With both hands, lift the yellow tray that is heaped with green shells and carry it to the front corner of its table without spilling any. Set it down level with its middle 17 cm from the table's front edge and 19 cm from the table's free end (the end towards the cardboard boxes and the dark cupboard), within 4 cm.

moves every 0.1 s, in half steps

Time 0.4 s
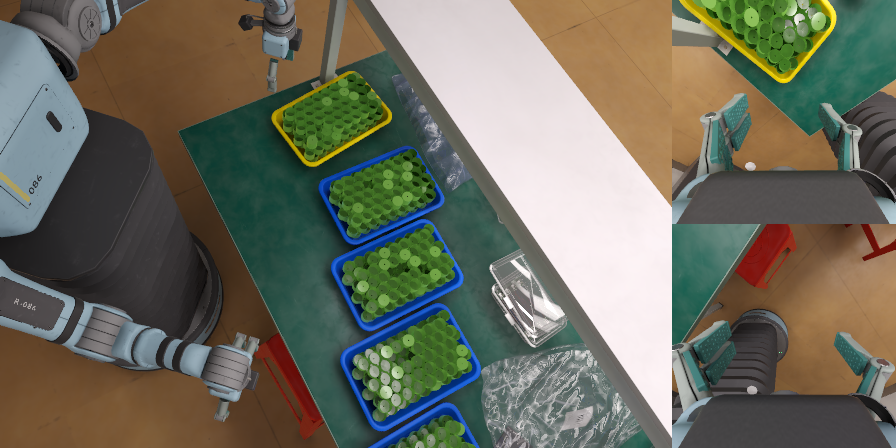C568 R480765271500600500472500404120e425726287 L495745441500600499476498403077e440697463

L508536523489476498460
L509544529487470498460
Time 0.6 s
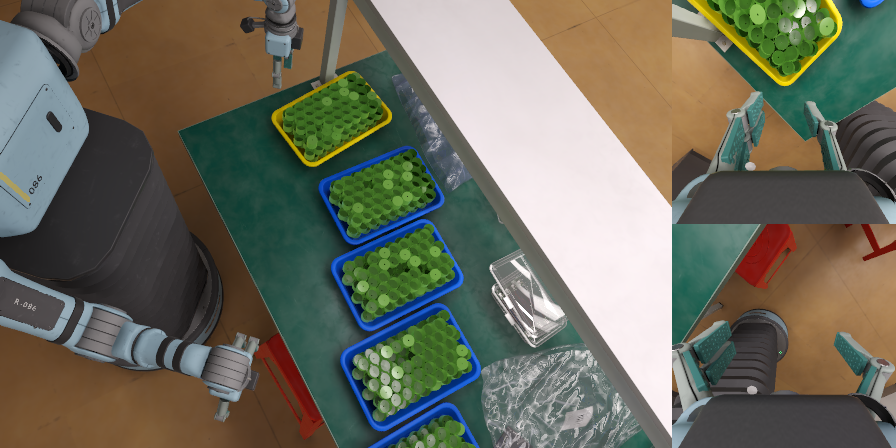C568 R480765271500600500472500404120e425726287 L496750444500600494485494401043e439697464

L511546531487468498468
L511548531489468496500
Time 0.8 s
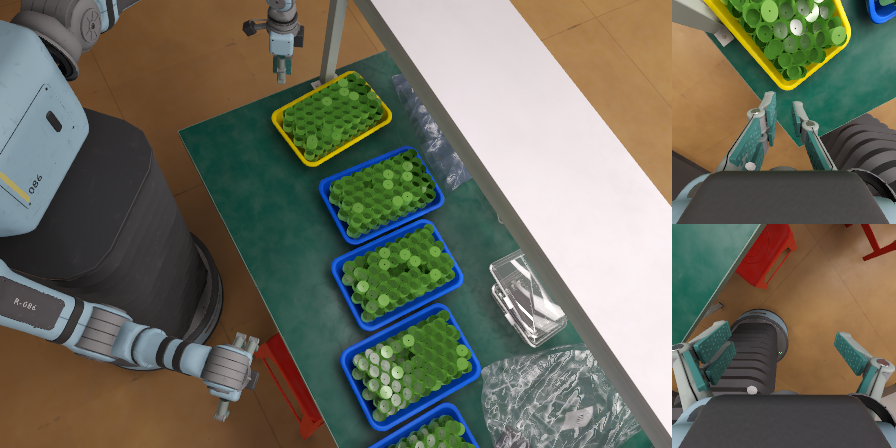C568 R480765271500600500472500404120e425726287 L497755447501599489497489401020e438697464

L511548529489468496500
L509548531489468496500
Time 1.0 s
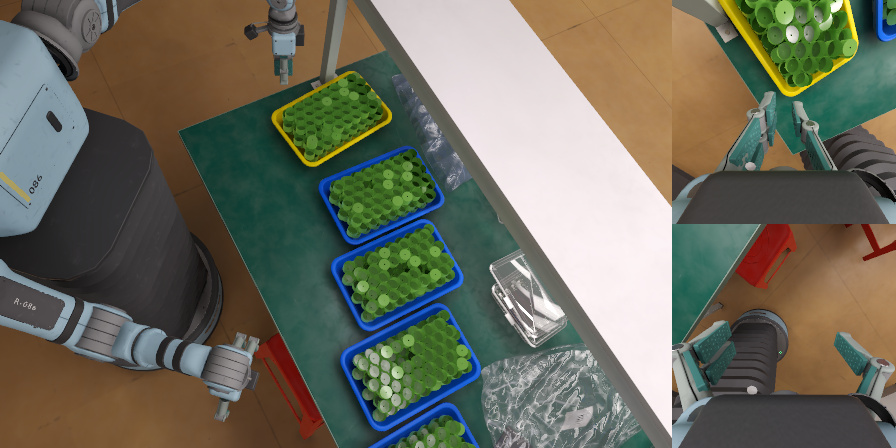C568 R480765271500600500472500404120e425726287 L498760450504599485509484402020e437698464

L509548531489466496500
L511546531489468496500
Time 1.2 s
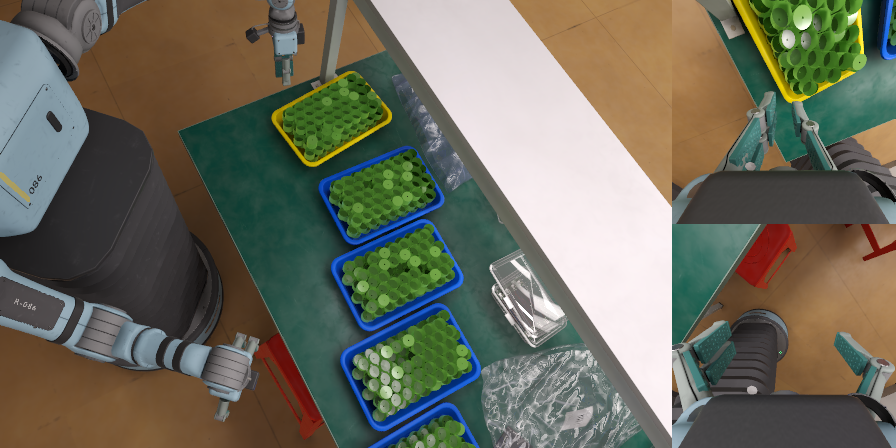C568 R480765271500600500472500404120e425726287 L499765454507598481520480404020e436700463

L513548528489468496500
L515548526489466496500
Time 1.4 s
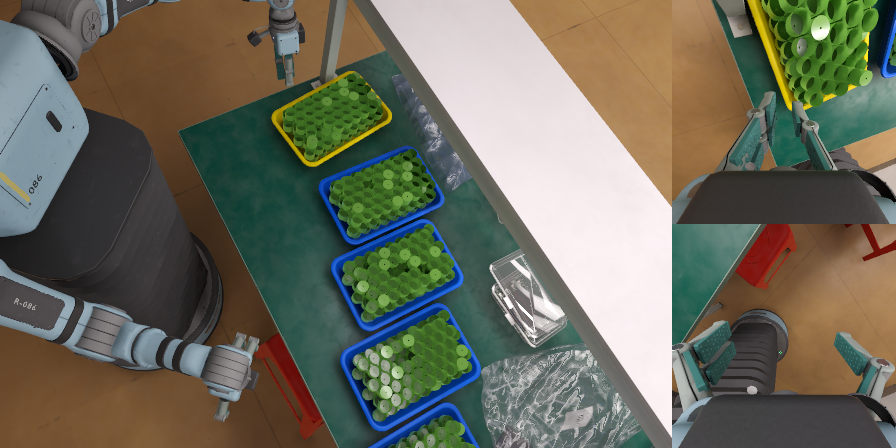C568 R480765271500600500472500404120e425726287 L501771456510597477531475408020e436703462

L516548522489466496500
L519550515491468495500
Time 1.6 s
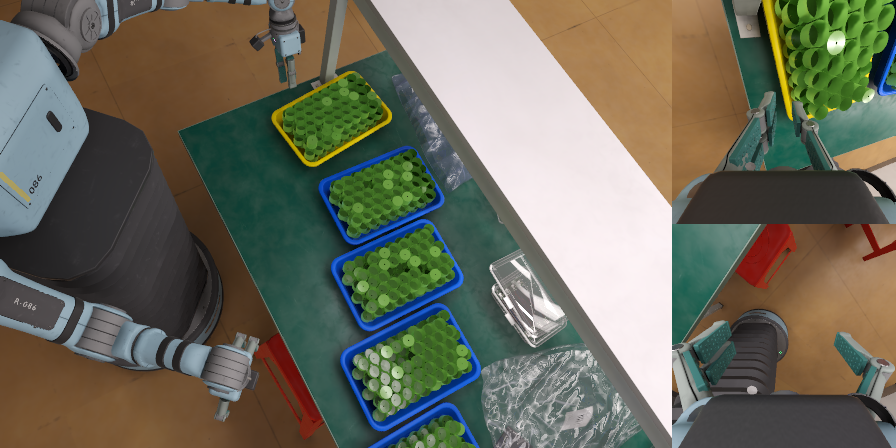C568 R480765271500600500472500404120e425726287 L502776459514595473542470414020e438706459

L524550508491470495500
L524540500493474495500
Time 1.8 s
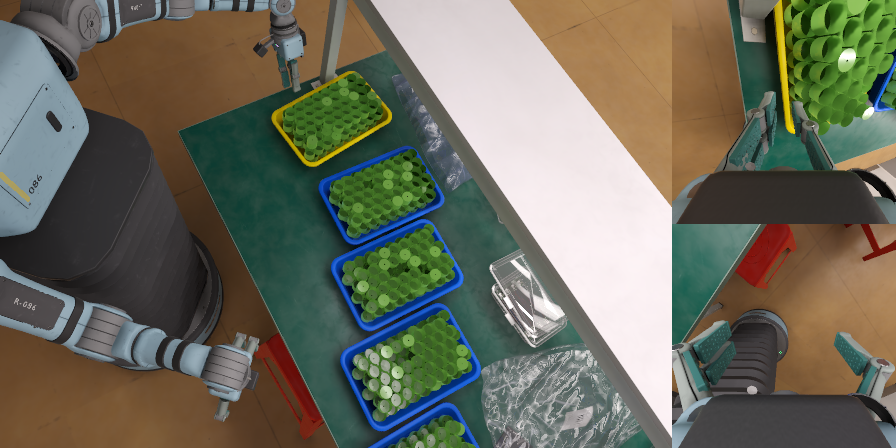C568 R480765271500600500472500404120e425726287 L505781459518594471550466420020e440709456

L520528497495482497500
L512516498498490498500
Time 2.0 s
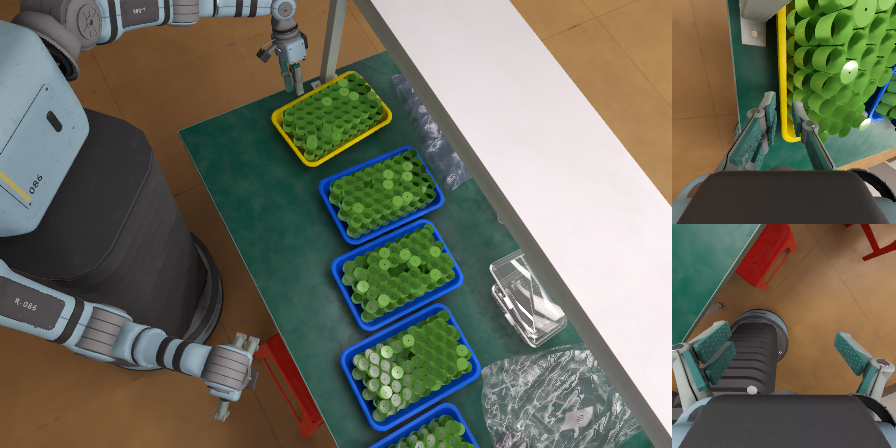C568 R480765271500600500472500404120e425726287 L506783459520593470553464423020e442711453

hold
hold
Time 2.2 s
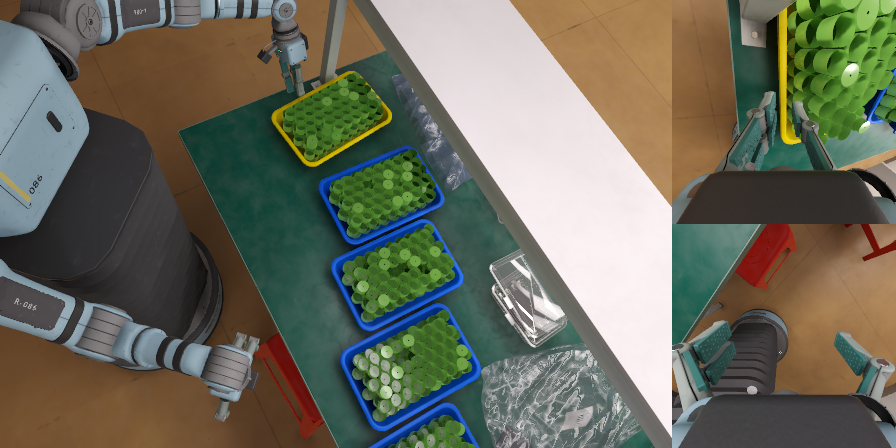C568 R480765271500600500472500404120e425726287 L507784459520593470554464424020e443711453

L500502500
L502508498502498498500
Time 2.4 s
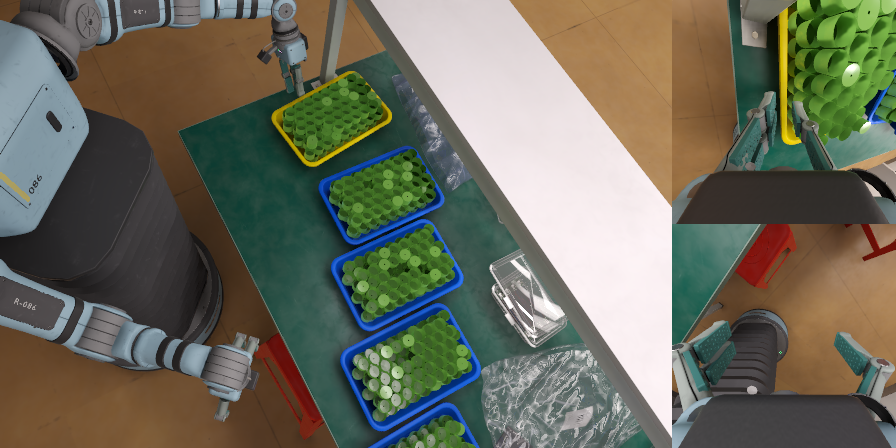C568 R480765271500600500472500404120e425726287 L507784459521593471554464424020e443711452

L505516495
L505522493
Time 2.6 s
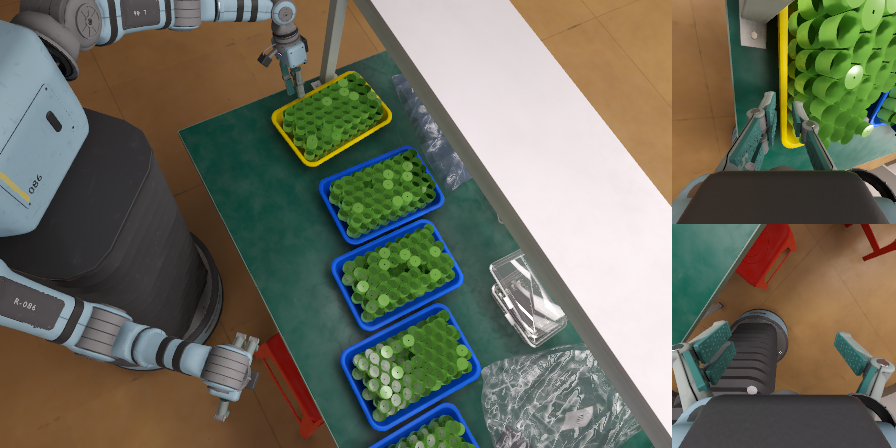C568 R480765271500600500472500404120e425726287 L507786458522593471555464425020e443712452

L507524493
L507524493502500500500
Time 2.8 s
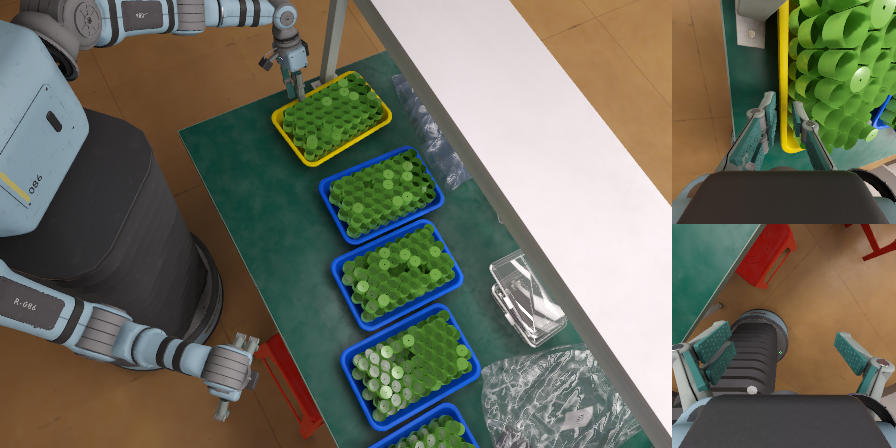C568 R480765271500600500472500404120e425726287 L508789457522593471555463425020e445713449

L505520493
L503518493
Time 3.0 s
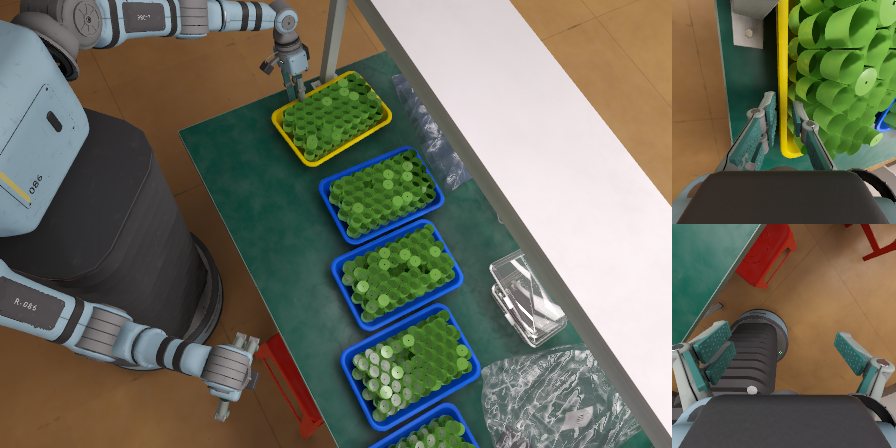C568 R480765271500600500472500404120e425726287 L509791456522593471555464424020e447713447

L503514495
hold
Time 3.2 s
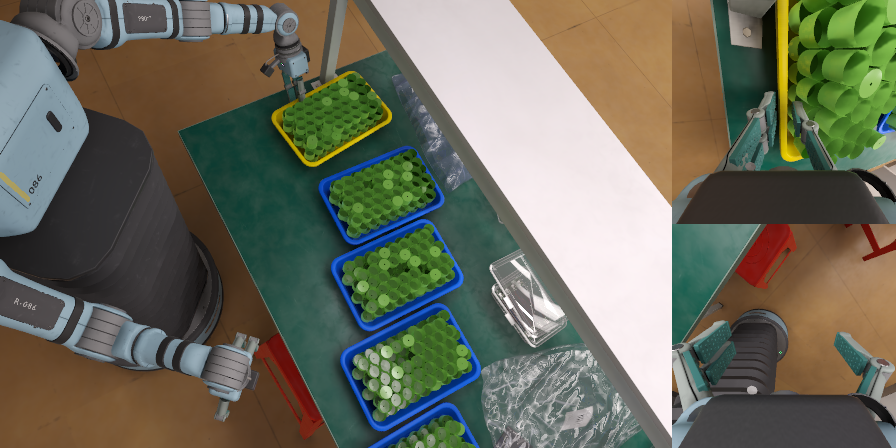C568 R480765271500600500472500404120e425726287 L509792456522593471555464424020e449714446

hold
hold
L500500500
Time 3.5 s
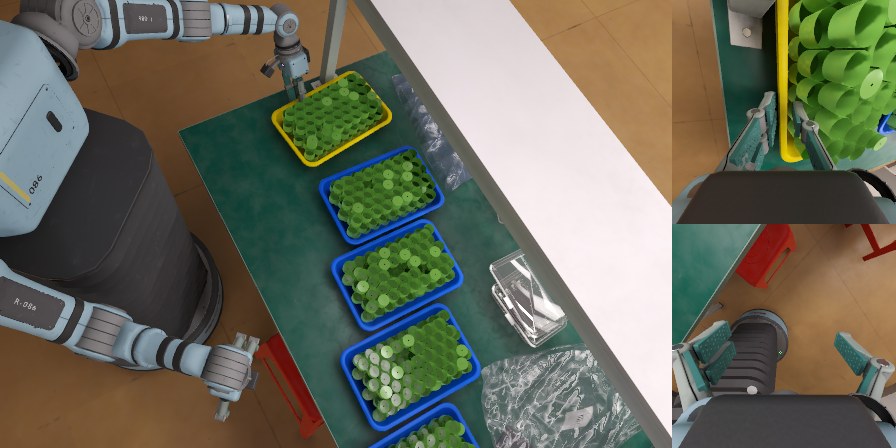C568 R480765271500600500472500404120e425726287 L509793456522593471555464424020e449714446

hold
L500500500500500500480
hold
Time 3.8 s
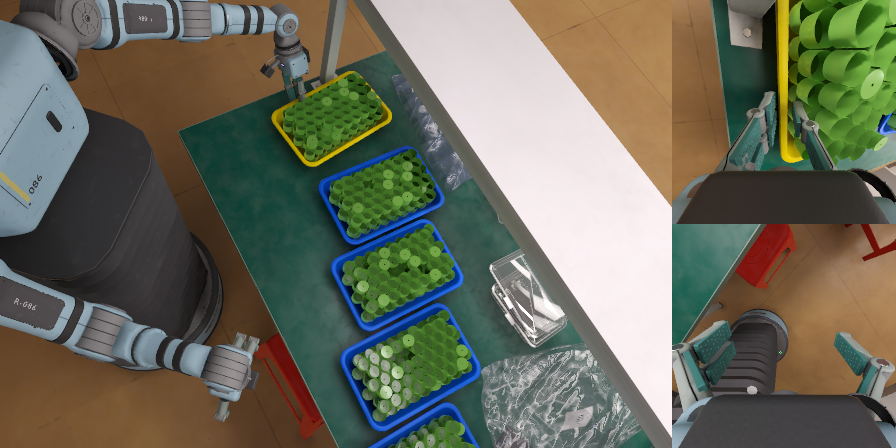C568 R480765271500600500472500404120e425726287 L509793456522593471555464424020e449714446

hold
hold
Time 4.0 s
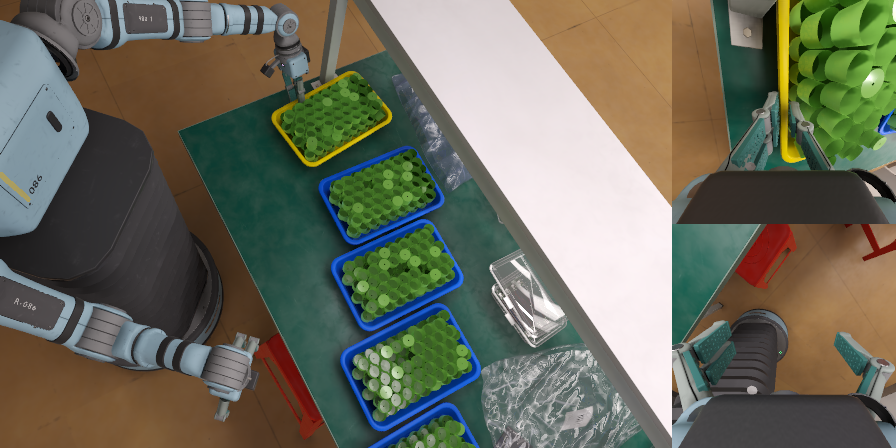C568 R480765271500600500472500404120e425726287 L509793456522593471555464424011e449714446

hold
hold
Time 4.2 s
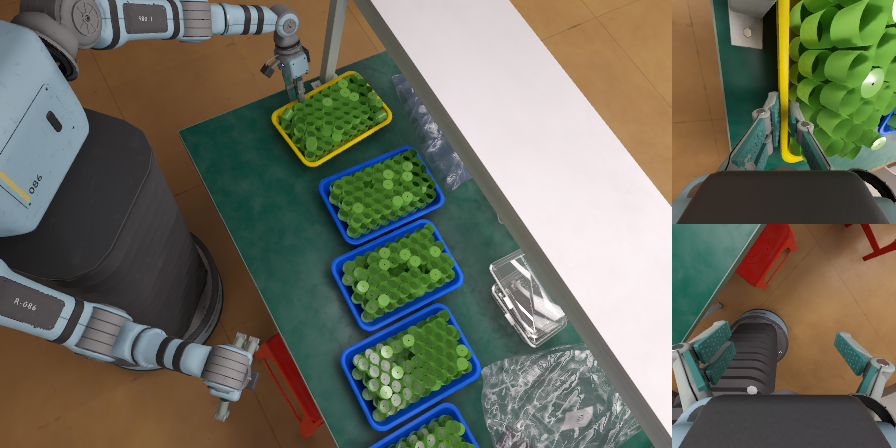C568 R480765271500600500472500404120e425726287 L509793456522593471555464424011e449714446

hold
hold
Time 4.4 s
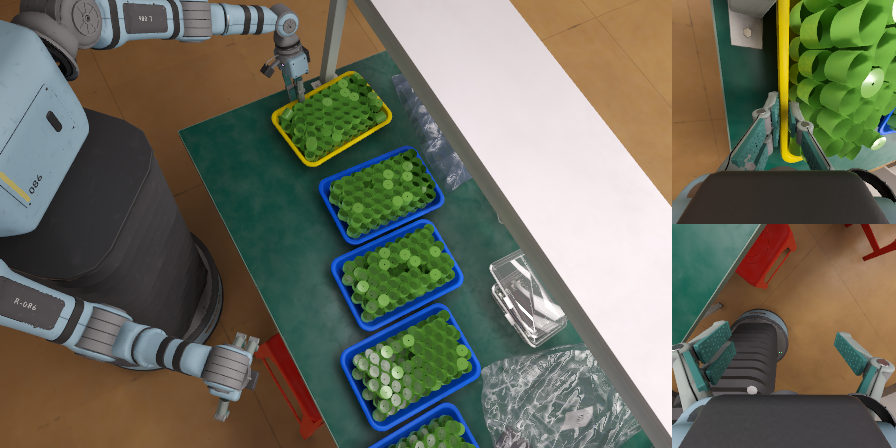C568 R480765271500600500472500404120e425726287 L509793456522593471555464424011e449714446

hold
L500498498
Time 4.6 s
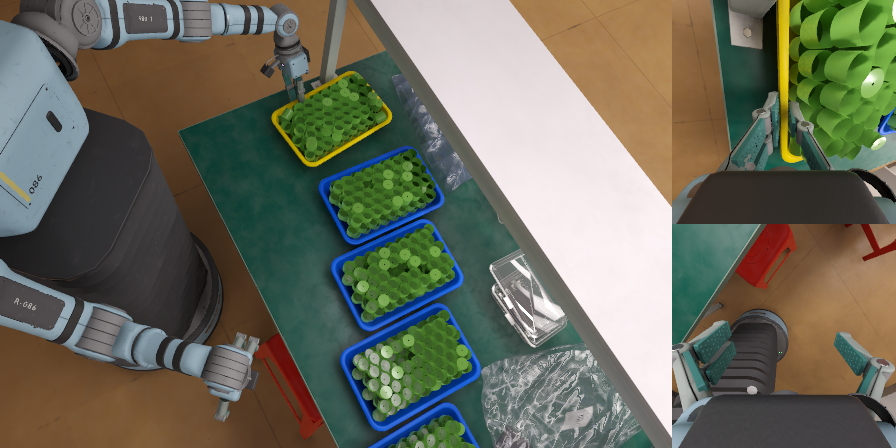C568 R480765271500600500472500404120e425726287 L509793456522593471555464424011e449714446

L497498496
L493498493
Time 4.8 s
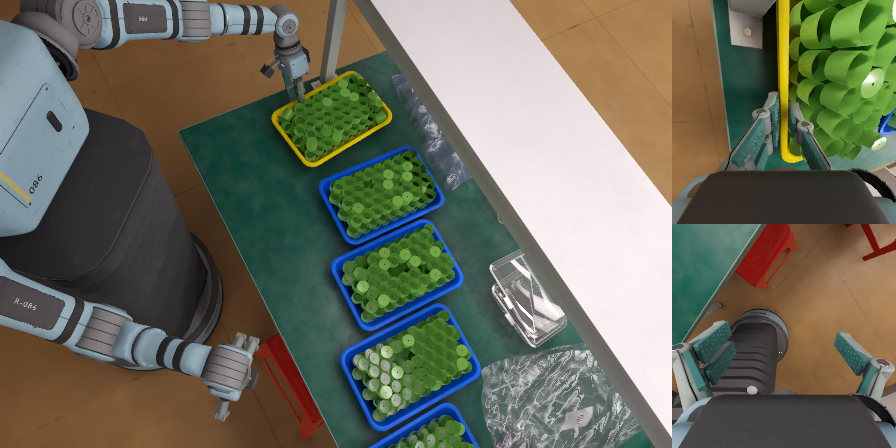C568 R480765271500600500472500404120e425726287 L509793456522593472555464424011e448714446

L490500490
L485498486500500500500
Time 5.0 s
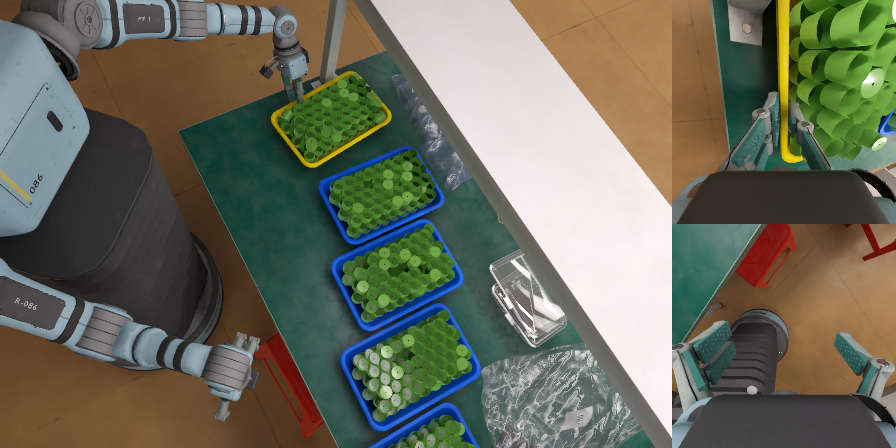C568 R480765271500600500472500404120e425726287 L508793455522593472555464425011e446715447

L480498479
L477498475498502500500
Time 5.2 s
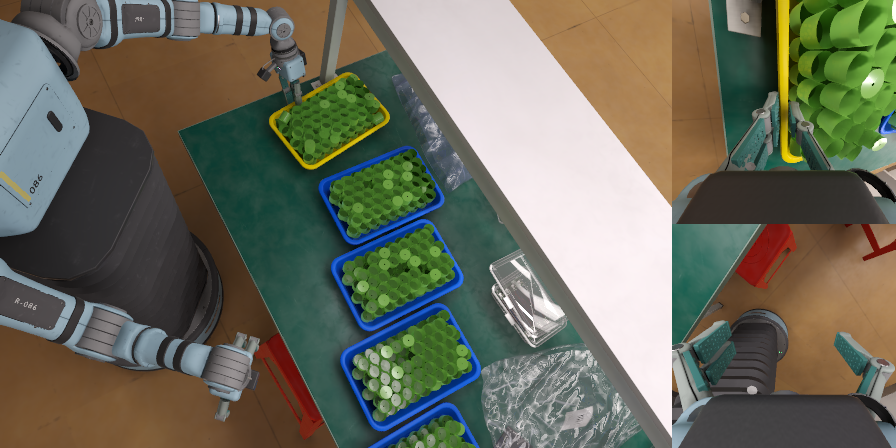C568 R480765271500600500472500404120e425726287 L507793453522594473556465425011e441716449

L475498474498502500500
L471498471498500500500
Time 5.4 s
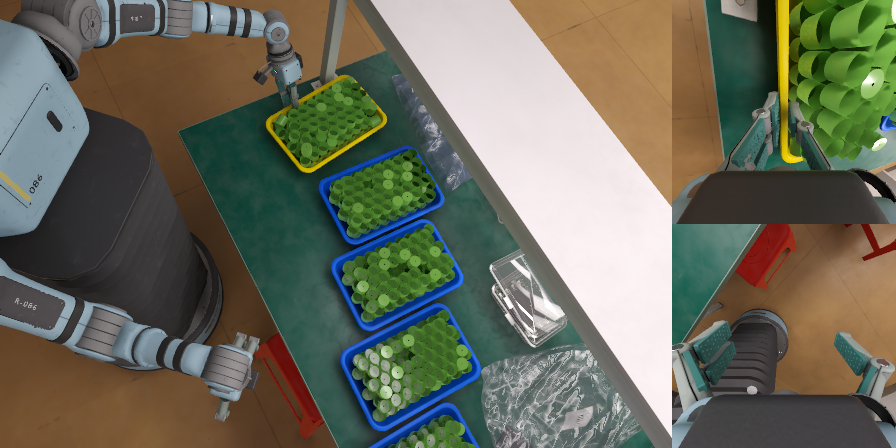C568 R480765271500600500472500404120e425726287 L504793451523594473557465426011e437717451

L466498467498500500500
L463500462498500500500
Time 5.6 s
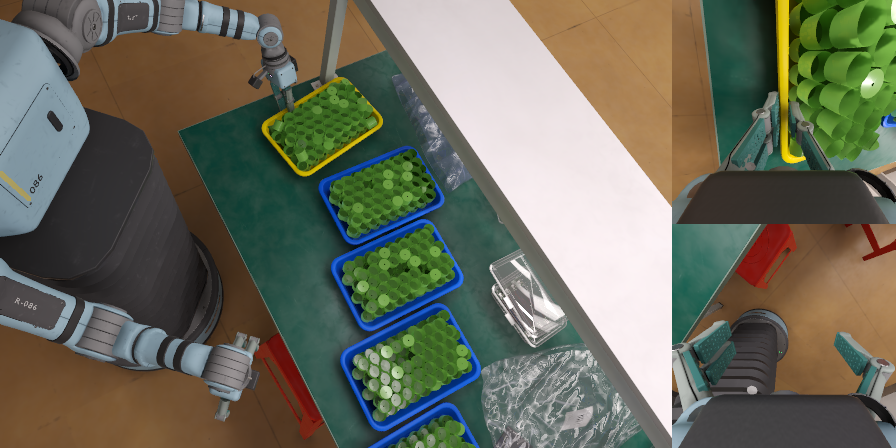C568 R480765271500600500472500404120e425726287 L501793448524594474559465427011e432717453

L458500458498500500500
L453498453496498501500
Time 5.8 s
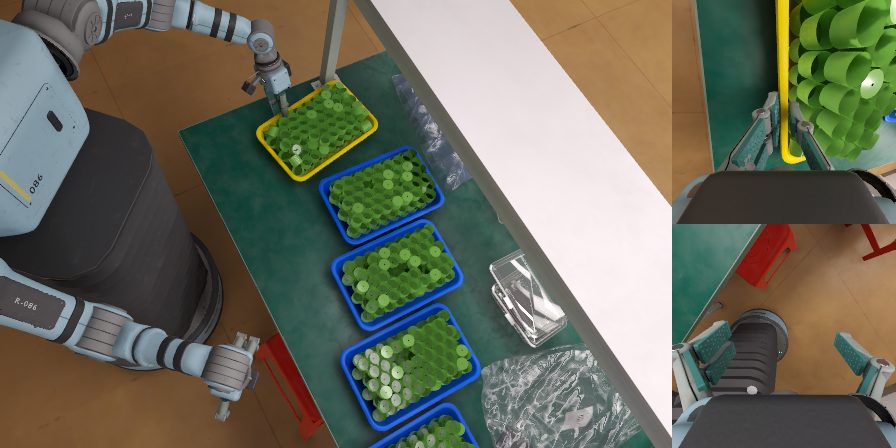C568 R480765271500600500472500404120e425726287 L498793445524594475560465428011e427716455

L451498450496496501500
L452498447496496501500
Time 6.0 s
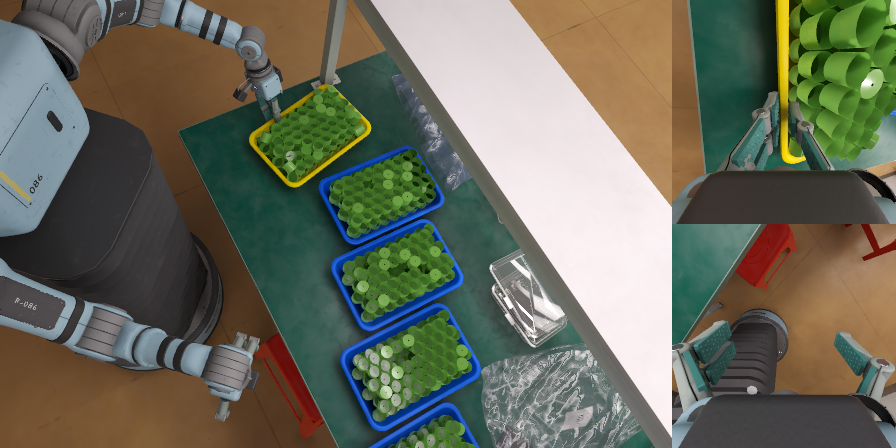C568 R480765271500600500472500404120e425726287 L492793438526593476563465431011e422716457

L452498447496496503500
L454500445496496503500
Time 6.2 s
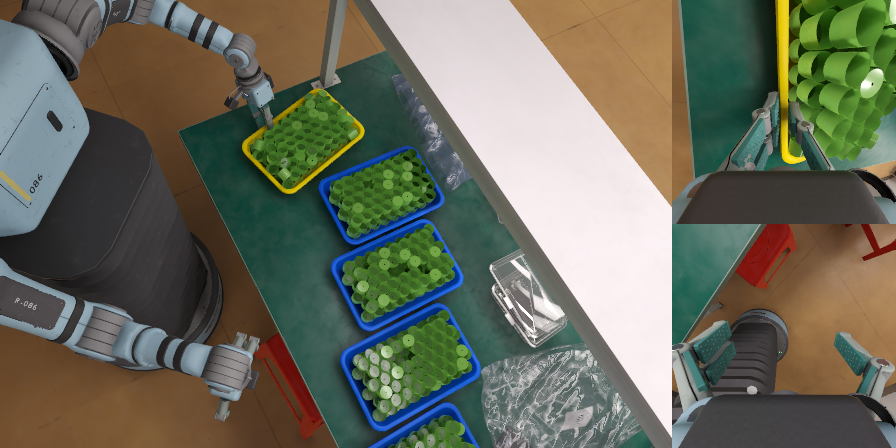C568 R480765271500600500472500404120e425726287 L487793433527594477565465433011e418716458

L454498443496494501500
L454498443496492501500
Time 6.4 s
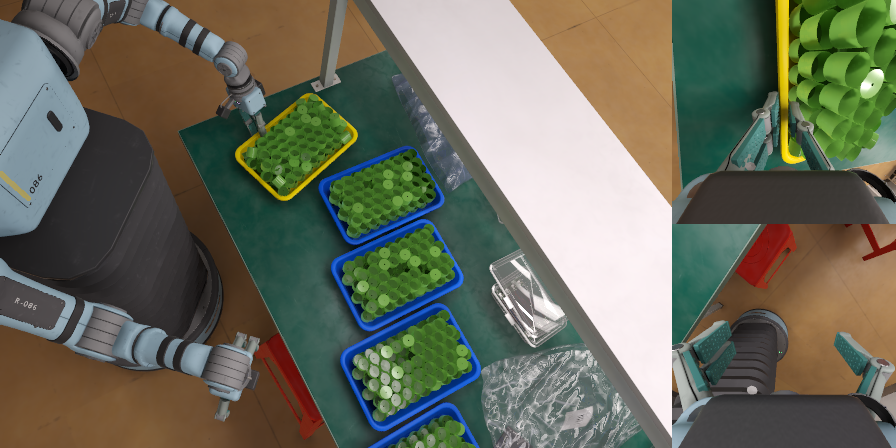C568 R480765271500600500472500404120e425726287 L483793427528594478568465436011e413717458

L456500443496492501500
L457500440496492501500
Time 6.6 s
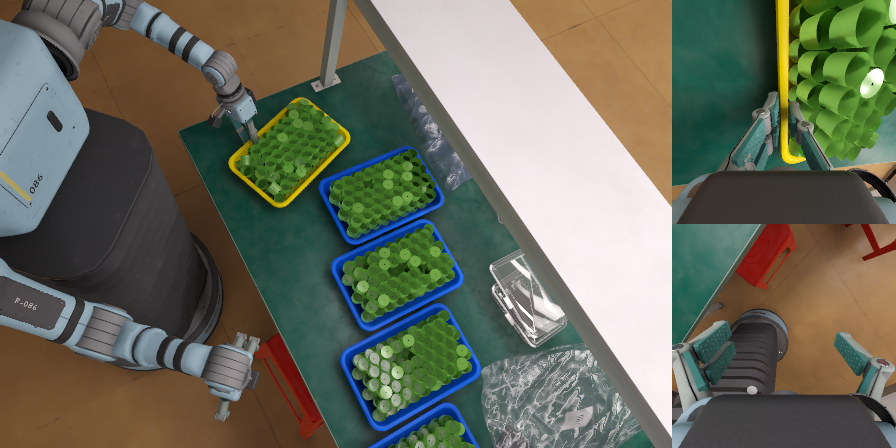C568 R480765271500600500472500404120e425726287 L478793422529593479571464440011e409719456

L459500438496492503500
L460500436496492503500
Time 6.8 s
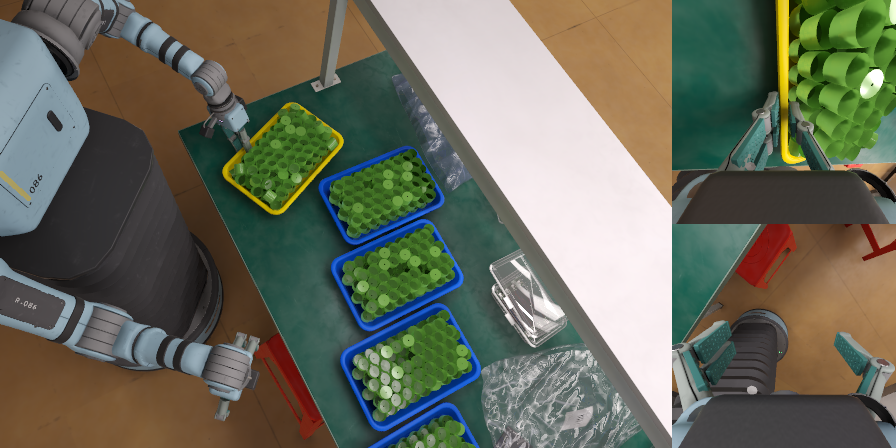C568 R480765271500600500472500404120e425726287 L474793416530594481575465443011e404723452

L464498435496490501500
L468498434496490501500
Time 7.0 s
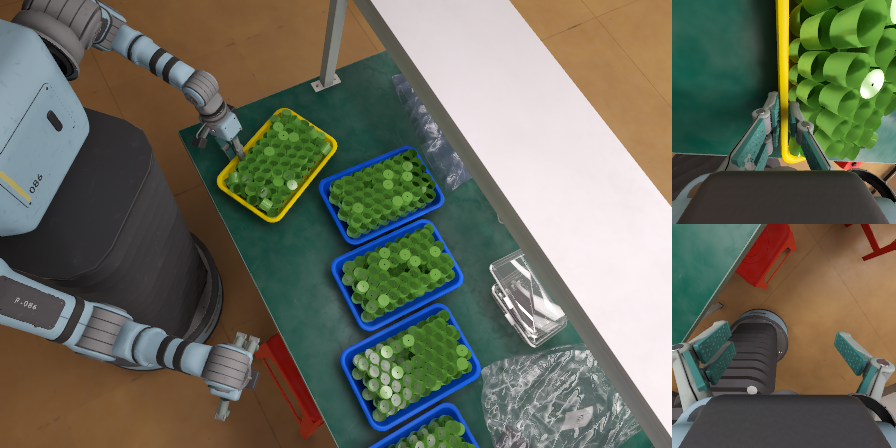C568 R480765271500600500472500404120e425726287 L470793409531594482578465448011e399727446

L470498432496490501500
L474500433496492501500
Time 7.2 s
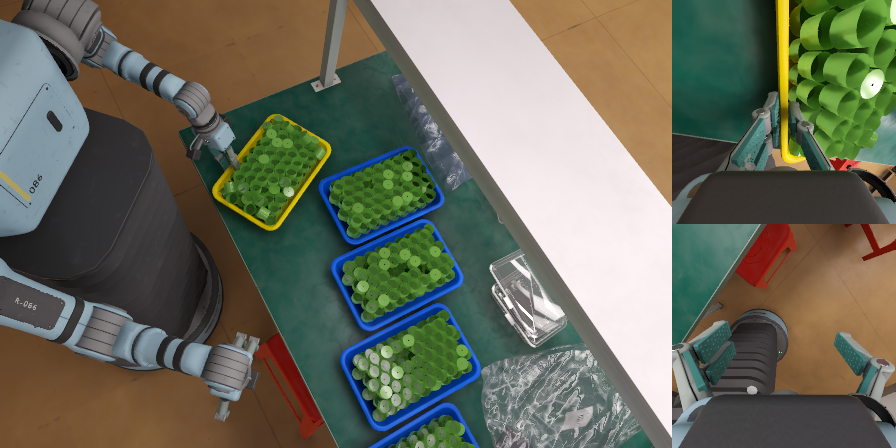C568 R480765271500600500472500404120e425726287 L467793402531594484580465452011e394732437

L479500439496492501500
L486498444496494501500
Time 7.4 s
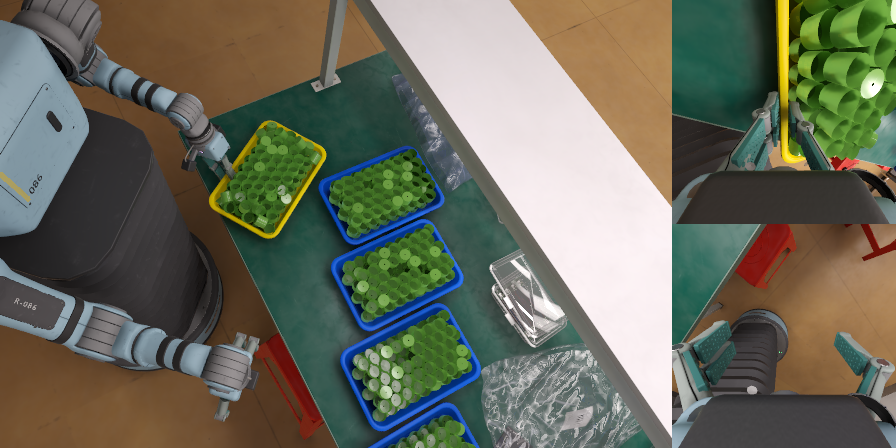C568 R480765271500600500472500404120e425726287 L464793396532593485582465456011e391735428

L489498447496496501500
L492500453498498500500
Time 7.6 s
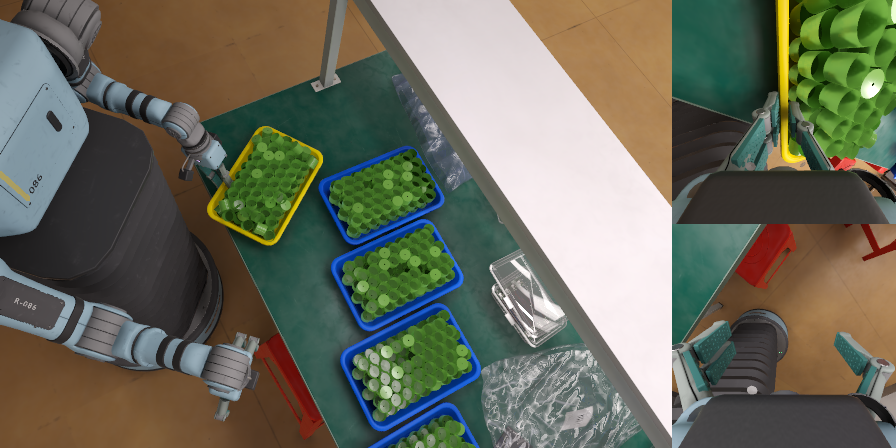C568 R480765271500600500472500404120e425726287 L463793391532594486584465459011e388737419

L493498459498498500500
L494498465498498500500
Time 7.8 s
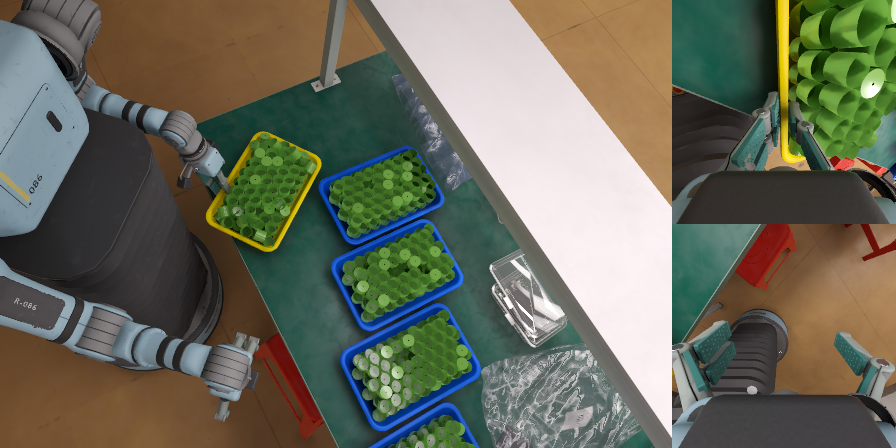C568 R480765271500600500472500404120e425726287 L463793386533594487585465460011e386738412

L497498470498498498500
L498498476
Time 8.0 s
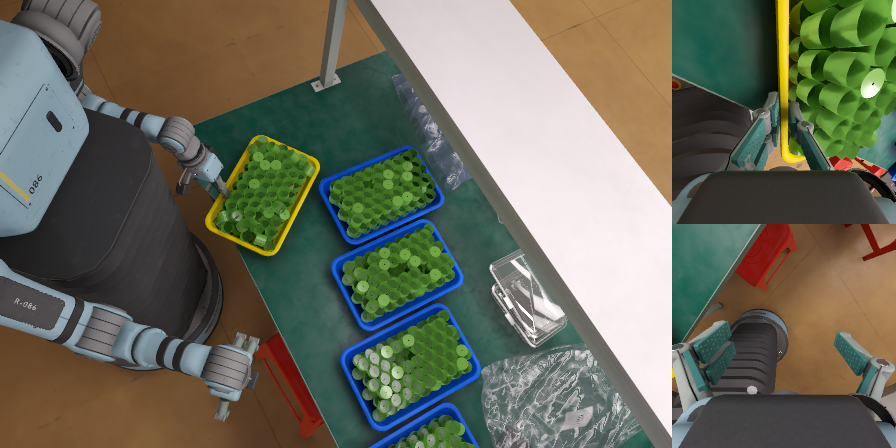C568 R480765271500600500472500404120e425726287 L462793383533593487585465462011e385738407

L499498482
L500498488498502500500
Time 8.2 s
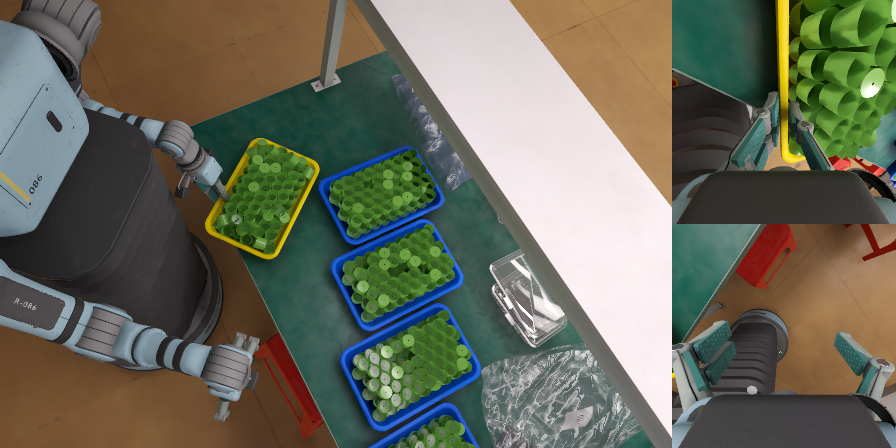C568 R480765271500600500472500404120e425726287 L462793381533593487585464462011e385738404

L499498492
hold
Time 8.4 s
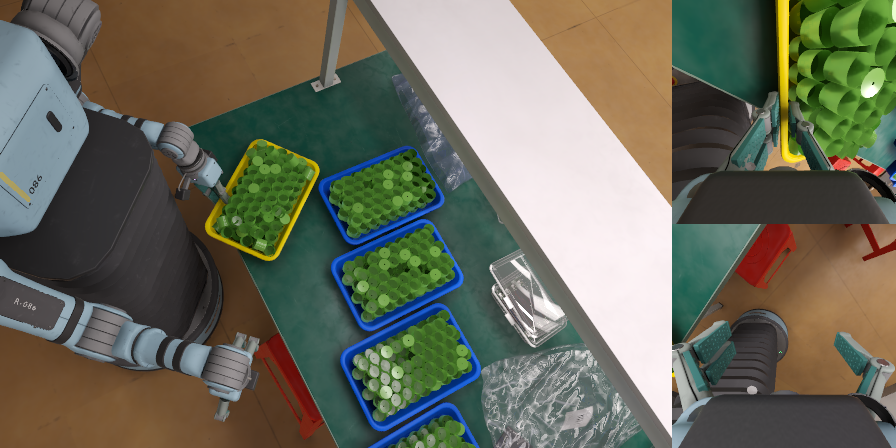C568 R480765271500600500472500404120e425726287 L462793381533593487586465463011e385738403

L500498498
hold
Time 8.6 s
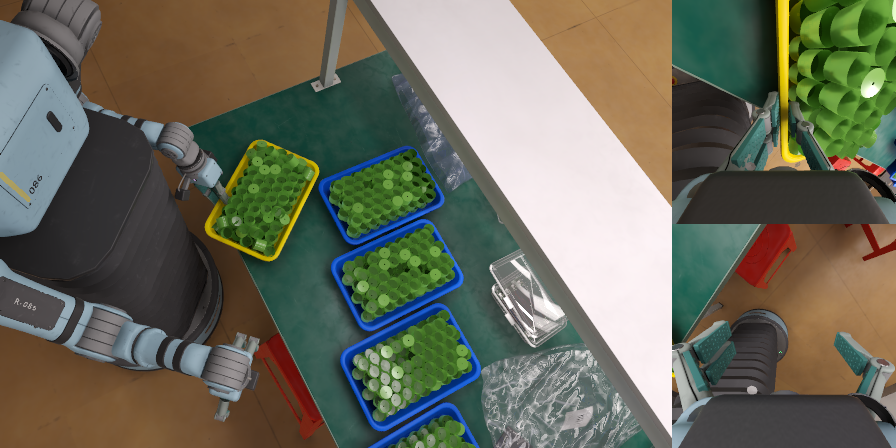C568 R480765271500600500472500404120e425726287 L462793380533594487586465462011e385738403

hold
hold
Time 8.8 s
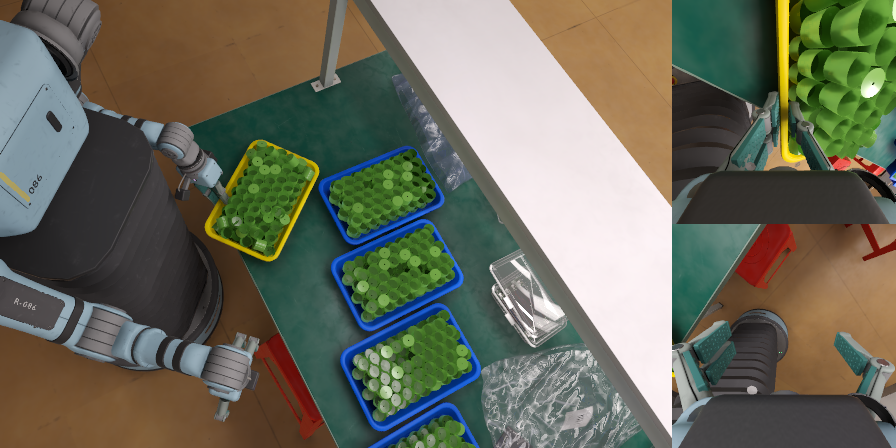C568 R480765271500600500472500404120e425726287 L462793380533594487586465462011e385738403

L500498500500502498510
hold
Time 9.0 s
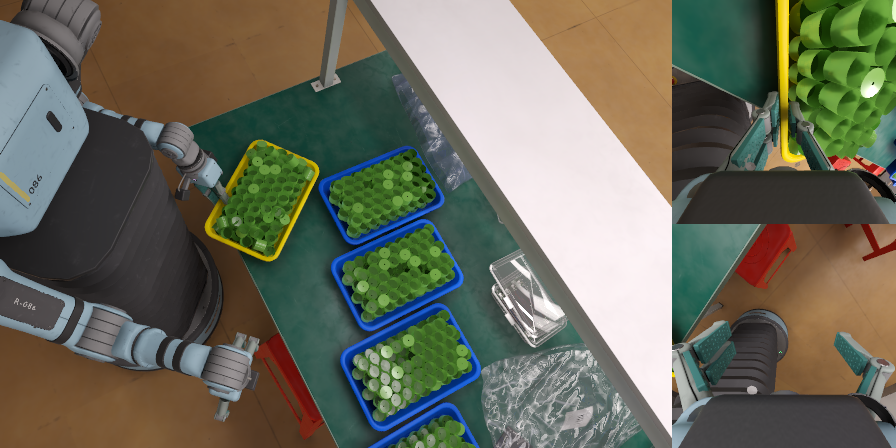C568 R480765271500600500472500404120e425726287 L462793380533593486586464462011e385738403

hold
hold
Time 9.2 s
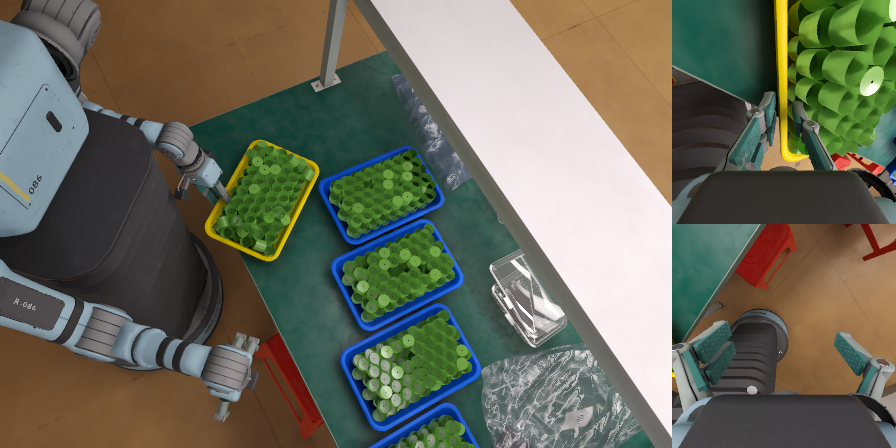C568 R480765271500600500472500404120e425726287 L462793380533593486585464462021e385738403

R500500500500500500460
R503500504502500498460 L499494504
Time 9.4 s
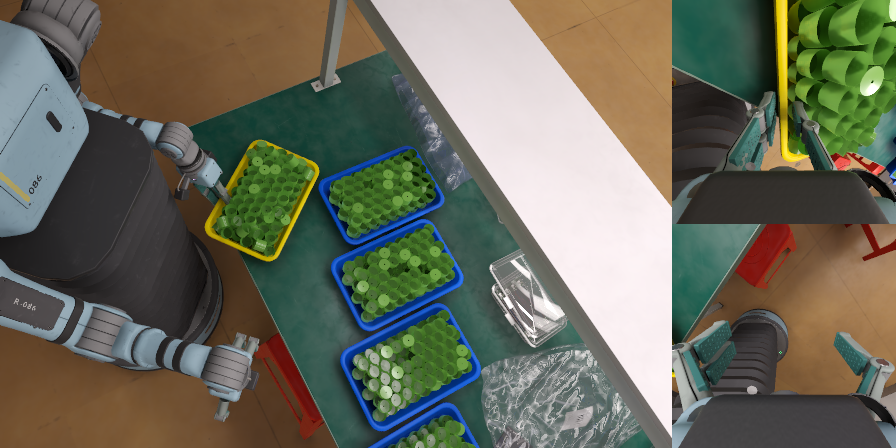C568 R480765271500600500472500404116e425726287 L462793380533593486585464462021e385738404

R507502507506498497460 L498486511
R515506516513498494460 L497478519
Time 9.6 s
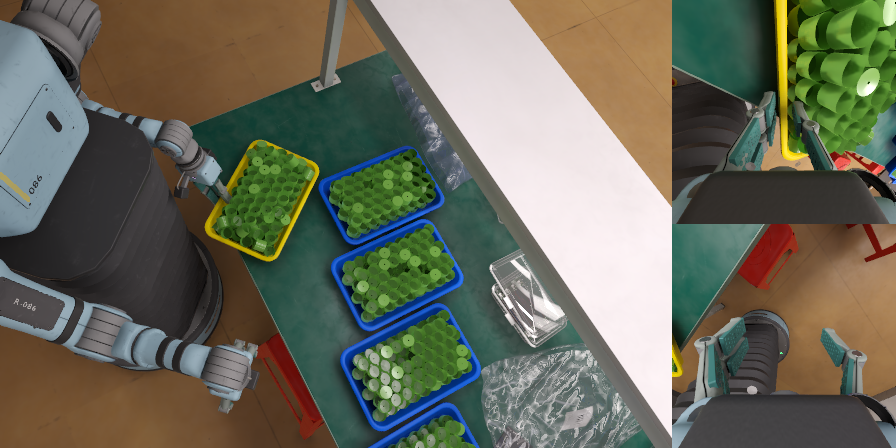C568 R481765271501600502472502404083e425726287 L462791381533593486585464462021e385738405

R523506525521496490460 L498472525
R527500536527494491460 L502480536501510504500
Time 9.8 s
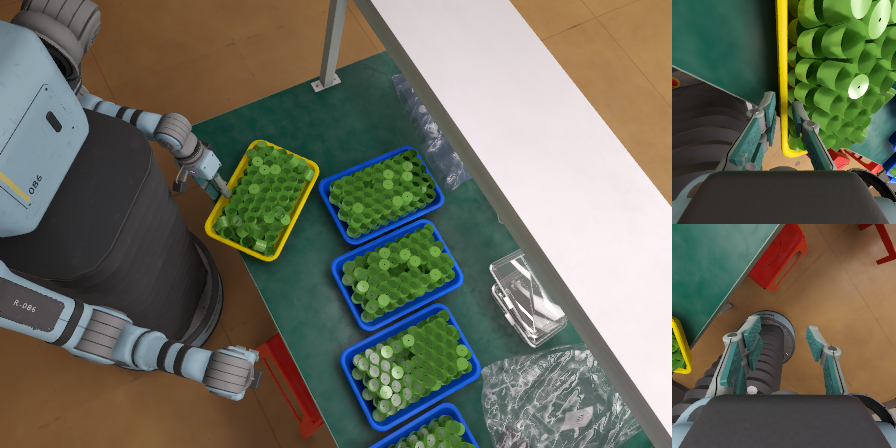C568 R482766273503600507473507404058e425725286 L462789383534593486585464462021e385737409

R524494547533494492468 L506492548499524506500
R521486553537492494500 L509498561499538506500
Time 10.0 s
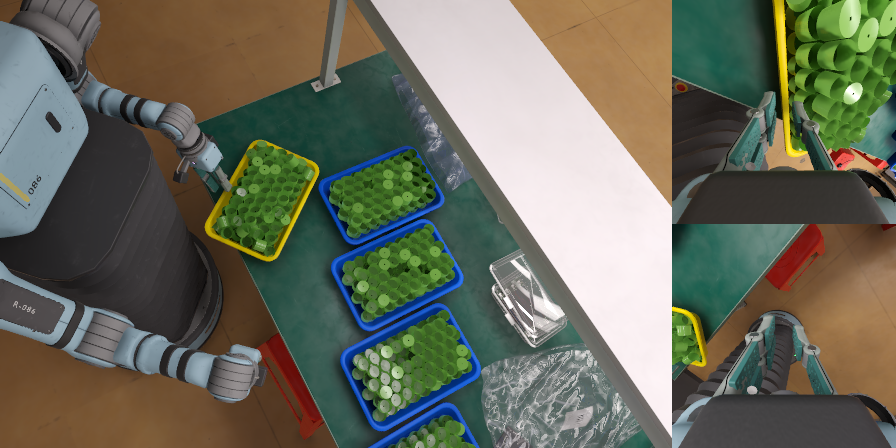C568 R486766279506598520476521405018e426724284 L462787389531594483582465455021e389737420

R518478558540492495500 L508496572499548508500
R514474558540490497500 L511492575502552510500
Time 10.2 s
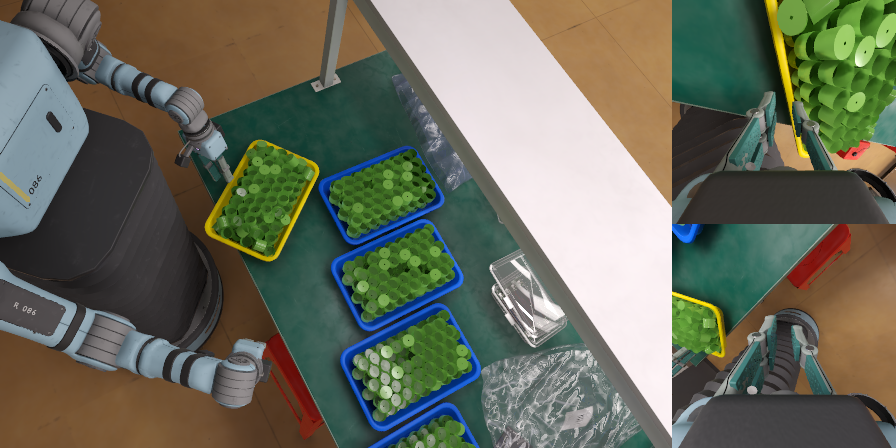C568 R488764285507594534480534408019e428723283 L463787396525594479574467442021e395732436

R510470557540490497500 L513488573502552510500
R510468557540492497500 L517486574502552510500
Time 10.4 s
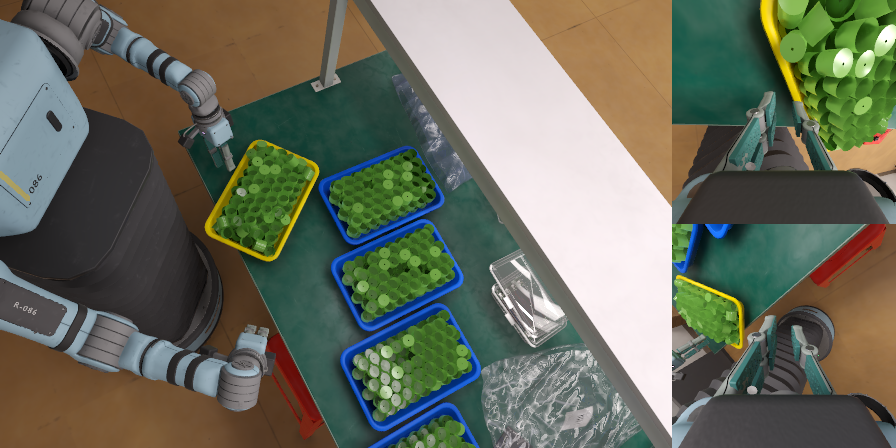C568 R489761290506590543483544412019e429721282 L464786402519595476566470431021e403725449

R508466557540492497500 L523486575501552508500
R508468557540492495500 L535488575501550504500
